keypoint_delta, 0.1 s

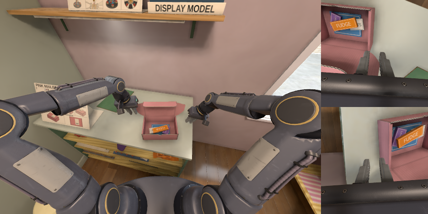R 185 562 418, -35 92 14, -93 -36 0, 20. L -162 479 420, 15 97 16, -99 15 0, 20. Base. Head 0 46. Camera 698, 0 72 70, 100 0 0

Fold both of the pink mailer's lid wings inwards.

R516482524508501496507504496 L457518542516502488515497488 B500500500
